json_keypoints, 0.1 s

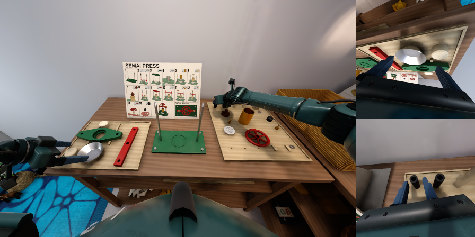R 723 -223 61, 75 13 -65, 18 -98 1, 36. L 354 401 72, 53 -29 -80, 49 87 1, 110. Base. Head 2 42. Camera 113 2 465, 74 2 -67, 3 -100 0
{"right": {"points": [633.1, -238.4, 138.5, 718.2, -195.1, 60.7, 728.5, -250.1, 61.4]}, "left": {"points": [290.0, 435.5, 167.2, 385.5, 457.3, 72.2, 322.1, 343.8, 71.4]}, "base": [0.0, 0.0, 0.000], "head": [0.027, 0.732]}

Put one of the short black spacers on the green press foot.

{"right": {"points": [637.9, -235.4, 127.8, 723.5, -191.5, 50.9, 733.8, -246.5, 51.2]}, "left": {"points": [289.8, 435.1, 167.3, 385.3, 457.3, 72.3, 322.4, 343.5, 71.5]}}
